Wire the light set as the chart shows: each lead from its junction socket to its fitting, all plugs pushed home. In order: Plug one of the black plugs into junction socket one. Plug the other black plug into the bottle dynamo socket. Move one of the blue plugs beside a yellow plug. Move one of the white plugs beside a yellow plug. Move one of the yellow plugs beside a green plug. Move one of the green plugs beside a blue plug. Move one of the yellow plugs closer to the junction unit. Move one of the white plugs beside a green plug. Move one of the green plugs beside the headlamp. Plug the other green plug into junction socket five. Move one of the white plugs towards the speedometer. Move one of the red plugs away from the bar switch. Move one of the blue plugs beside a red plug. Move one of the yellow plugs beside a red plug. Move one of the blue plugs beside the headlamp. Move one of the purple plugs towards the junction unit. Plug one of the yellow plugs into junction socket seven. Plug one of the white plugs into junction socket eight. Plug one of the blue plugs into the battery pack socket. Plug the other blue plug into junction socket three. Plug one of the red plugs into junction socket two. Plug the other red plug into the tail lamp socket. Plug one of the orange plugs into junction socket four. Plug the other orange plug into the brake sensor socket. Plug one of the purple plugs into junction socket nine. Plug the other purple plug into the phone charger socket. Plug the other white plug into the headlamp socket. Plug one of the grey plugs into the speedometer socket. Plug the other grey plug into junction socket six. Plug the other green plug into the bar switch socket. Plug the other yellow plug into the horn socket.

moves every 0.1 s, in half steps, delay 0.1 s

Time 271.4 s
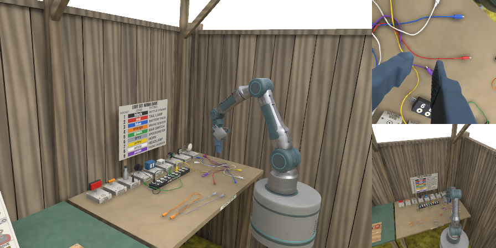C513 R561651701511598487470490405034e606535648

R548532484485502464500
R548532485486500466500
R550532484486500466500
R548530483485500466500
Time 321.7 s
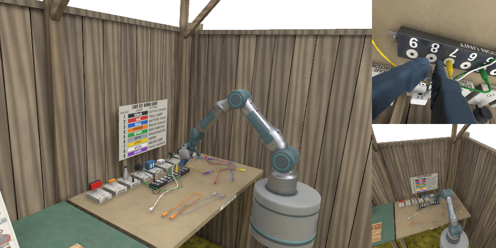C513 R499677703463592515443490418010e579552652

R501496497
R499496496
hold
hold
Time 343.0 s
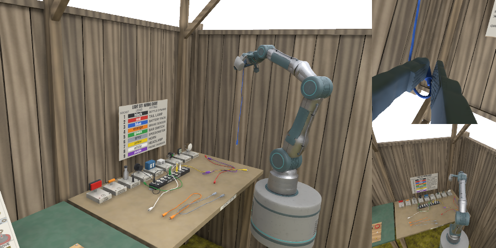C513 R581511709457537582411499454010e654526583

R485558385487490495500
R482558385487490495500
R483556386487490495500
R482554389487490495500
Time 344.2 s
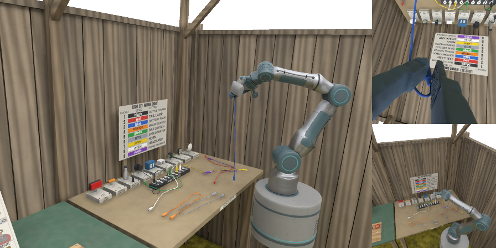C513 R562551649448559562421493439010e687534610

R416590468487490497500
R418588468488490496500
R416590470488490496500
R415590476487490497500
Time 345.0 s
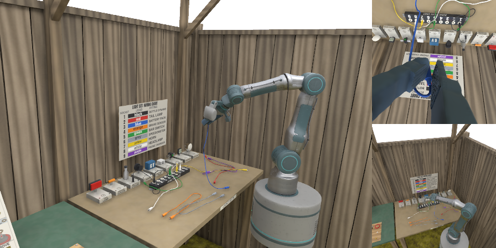C513 R526589640446571544428488432010e654523609

R429580556489492497500
R429580562490492496500
R430578563489492497500
R430578563490492498500
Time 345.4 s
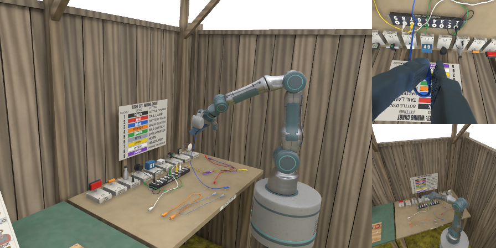C513 R511607651446577534432484429010e631522611

R431576564490492498500
R430576563490492498500
R429578565490492498500
R429578565490492498500
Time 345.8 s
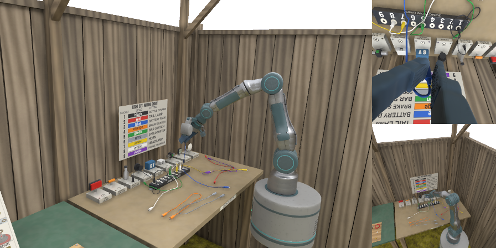C513 R495625663446581525436480426010e609526620

R430578566490492498500
R429578564490492497500
R429580565490492497500
R429580563490492497500
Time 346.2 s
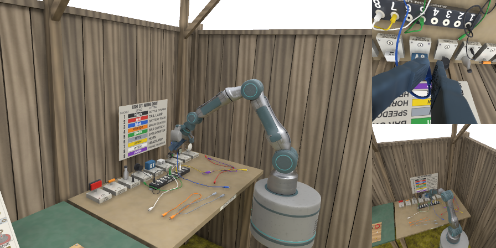C513 R480642676448584515439476424010e588538632

R432580559490492497500
R436580552489492498500
R444580545490492500500
R459574532493494500500
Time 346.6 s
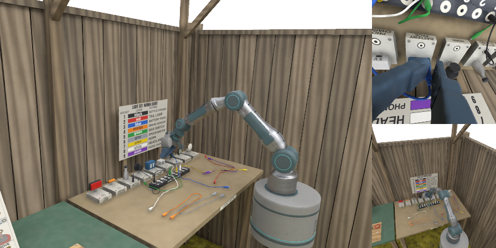C513 R466660688450587505443471423010e571556646

R475564520494496499500
R489546509496496500500
R496530505
R498512501
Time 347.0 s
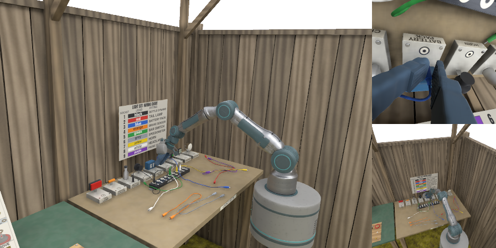C513 R459674693451587498446468422010e563570652

R500502500500500500500
hold
hold
hold
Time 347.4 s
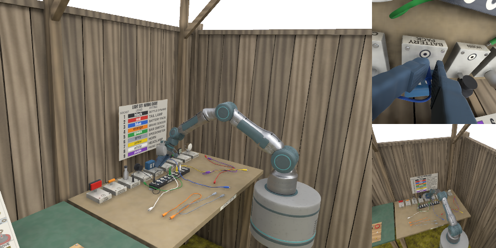C513 R459676693451587498446468422010e562571653

hold
R503496501
R503494501
hold
hold
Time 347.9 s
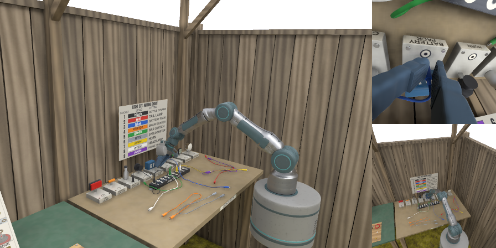C513 R459676694451587498446468422010e562571653

hold
R503500498
R504504495
R504506495502500499500
R504508495
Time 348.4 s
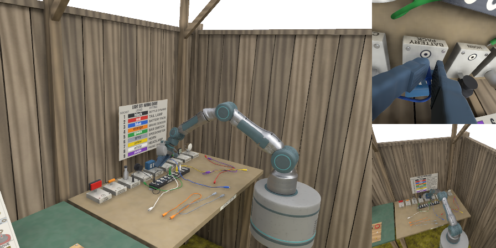C513 R459676693451587498446468422010e562571653

R506508494502500499500
R506508494
R504506495
R503508498
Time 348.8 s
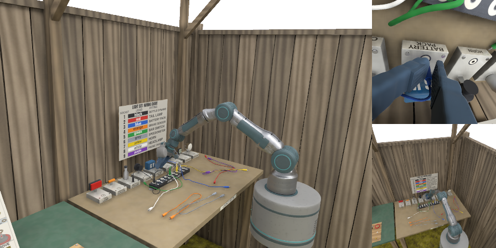C513 R460679693452587499446469422010e562572653

R503510498
R503510498
R503510498
R503514498
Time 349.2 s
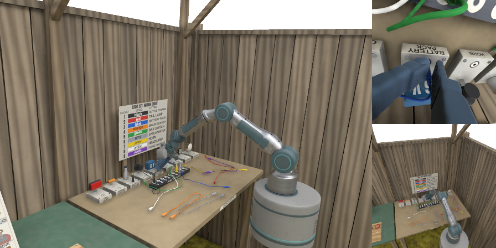C513 R460680692451587499446469422010e561572653

R504516500
R506520499
R506524499
R506526499
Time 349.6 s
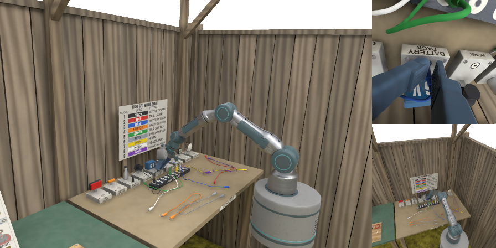C513 R460681692450587500446469422009e561573653

R508530498
R508530498
R508534498
R508538498497500495500
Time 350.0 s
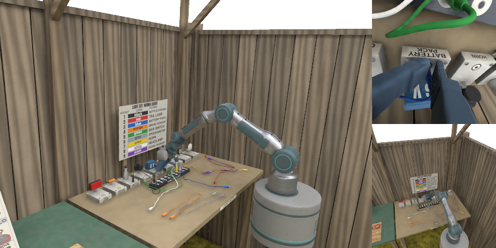C513 R460682692450586500446469421009e561574653

R510542497
R500500500500500500500
hold
hold
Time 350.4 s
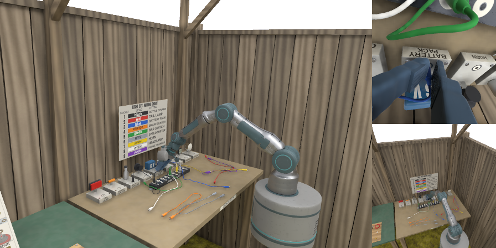C513 R460682693449586501447469421009e561573653

hold
hold
hold
R502496499
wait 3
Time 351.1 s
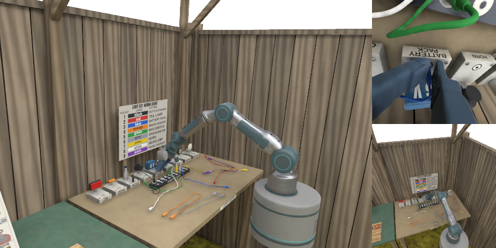C513 R460682693449586501447469421009e561573653

hold
R502496499500500500510
hold
hold
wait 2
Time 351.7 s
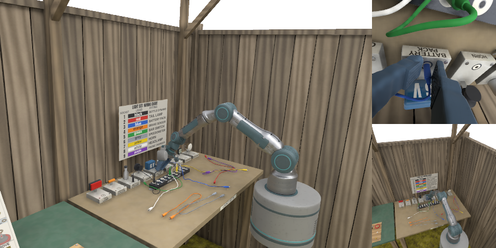C513 R460682693449586501447469421020e561573653

hold
R503498498
R502500496
R507492496
R512476497502500499500
R523454500505500497500
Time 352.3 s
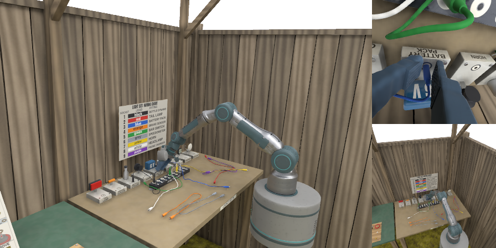C513 R461682692450586501446469421020e561572653

R532434500510500494500
R542424496514500492500
R550424491514500489500
R562434483516500488514
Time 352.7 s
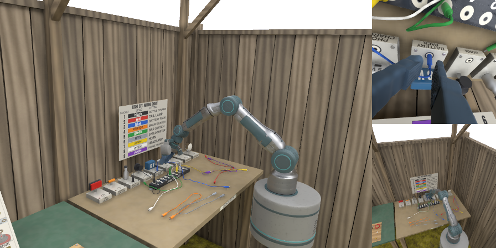C513 R468668692453588508445478419020e567562649

R573448474518502487500
R577462464518502487500
R574472460516500488500
R562482467512500490500
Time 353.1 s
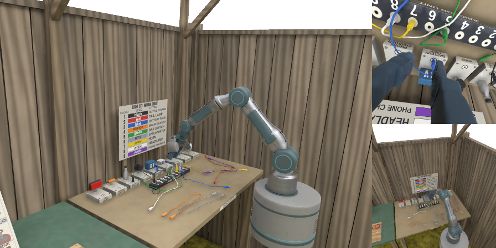C513 R482659686461590519443493418034e577548640

R544488476507500493500
R524494489505500497500
R509496496
hold
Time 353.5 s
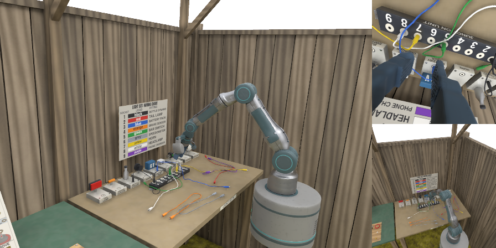C513 R490657682465590524443500418034e583542634

hold
R517502493497498492500
R533506487493494483500
R548510482490492475500
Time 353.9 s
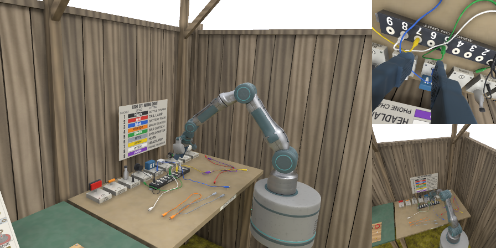C513 R492657681468592523444501417034e583541634

R556514480487490470500
R563516476488488467500
R564516474488488465500
R565514476487488466500
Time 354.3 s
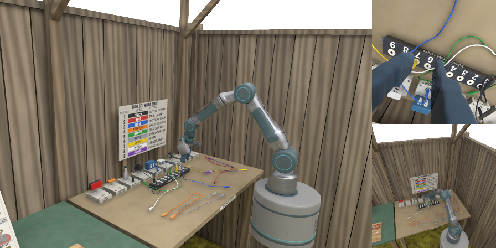C513 R504661677487598513452505413034e583542635

R565514477486488464500
R565514478487488464500
R565514477488488465500
R564514476487488466500
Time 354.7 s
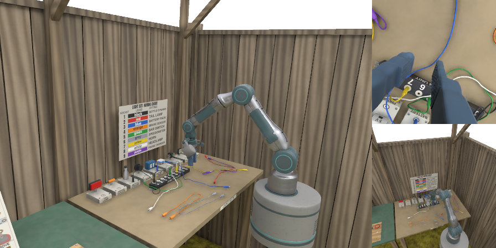C513 R517664672511599504461508408034e580544636

R565514475487488464500
R564512477487488464500
R564512478487488466500
R564512477488490466500
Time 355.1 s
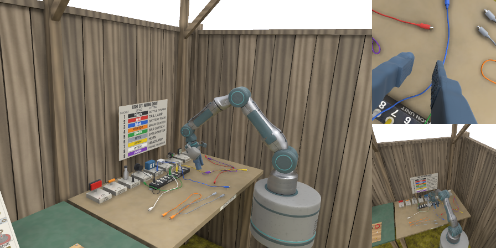C513 R530667667535594497472507404034e576547637

R566512477488488464500
R564510477488488464500
R564510477487488464500
R564510478486488467500
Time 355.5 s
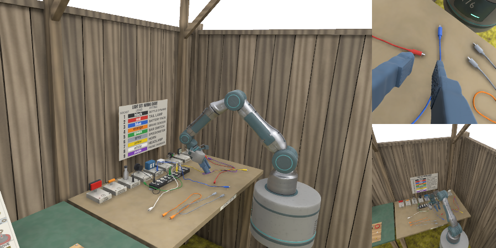C513 R543670662558581493482504402034e571552638

R564510478487488466500
R563508479488488466500
R562508480488488465500
R561510480487488466500
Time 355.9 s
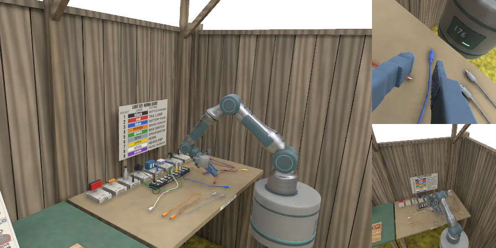C513 R556672657576564492491498400034e565558639

R557512480486488466500
R546518485488490468500
R532524491490490471500
R518524495493492479500
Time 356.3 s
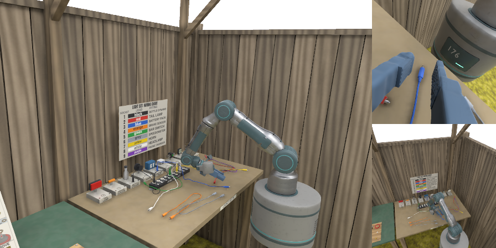C513 R567676654590543494498490400034e558567639

R508518498496494486500
R504508500498498494500
hold
R502498499
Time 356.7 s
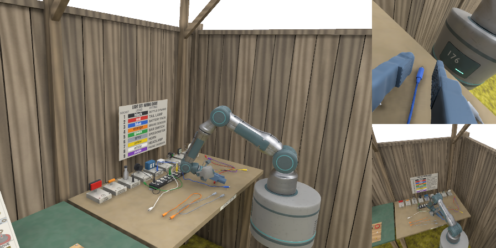C513 R568680654594535496500487401034e553575639

R502498499500500500500
R503500501500500500482
R510506504500502500500
R519514509
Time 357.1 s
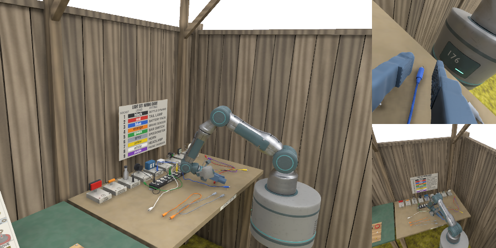C513 R568680654594535495500487401034e553576640

R524522510500502500500
R523526508500502500500
R514524503501502502500
R507520501
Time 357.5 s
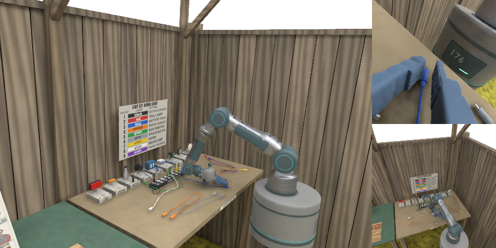C513 R572685655594535494498487401016e553578643

R504514498
R504510498
R502504499
hold
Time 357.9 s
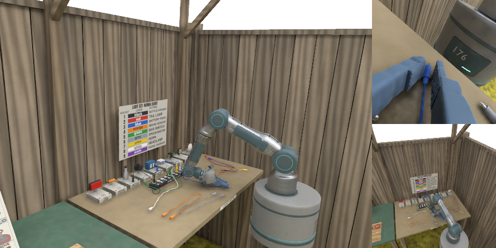C513 R573688655593535494498488401015e552580643

R502500499498500501494
hold
hold
R502500499500500500500
hold
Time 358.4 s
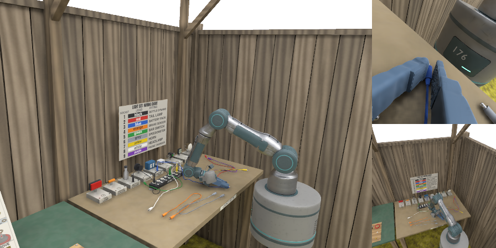C513 R573688655593535493498487401011e552581643

hold
R503492501
R501482502
R500470504501500502500
R497464503502502504500
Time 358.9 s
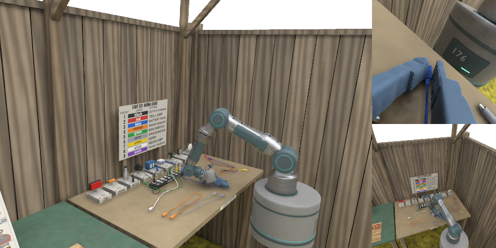C513 R573686656593535493498487401011e552580643

R489454505502504510500
R476446504506508517495
R454452502509512527495
R434464499510514531495
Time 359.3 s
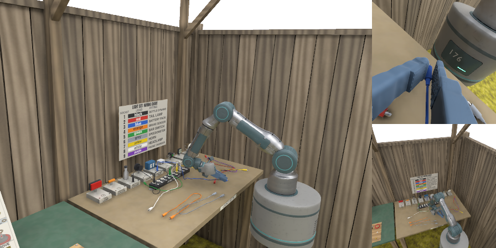C513 R569676657589544491495490401011e558570642

R418472498512514533500
R411478498511514533500
R408480496511514535500
R408482495510516537500
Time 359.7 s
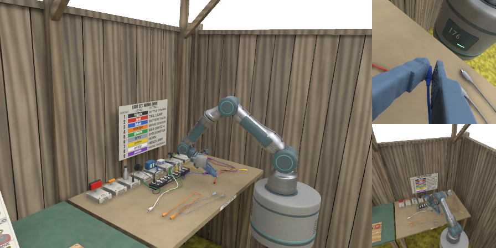C513 R551671656575565487486496401010e563561640

R409480498510516536500
R410480498509514536500
R407480498511514535500
R408478497513514536500
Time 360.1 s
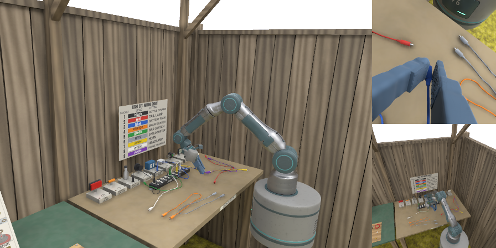C513 R531667656555583486476499403010e566557637

R407478497513516536500
R408478497510514537500
R407478499510514537500
R407476500511514537500
